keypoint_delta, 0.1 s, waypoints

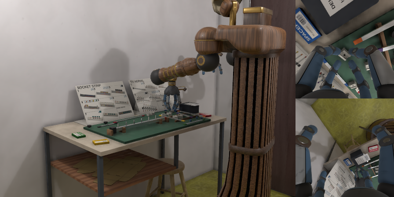R 516 255 2757, 0 100 0, -54 0 -84, 195, tips 0 -110 179, 109 0 179, 0 109 179, -109 0 179. L 189 519 2532, 0 100 -1, 85 -1 -53, 38, tips 0 29 179, 30 0 179, 0 -29 178, -30 0 179. Base. Camera 573, 0 17 98, 100 0 0

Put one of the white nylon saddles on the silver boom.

R500501499500499501500499501 L500512499496500505504500499t500497501i497500500m500502501r503500500 B500499500
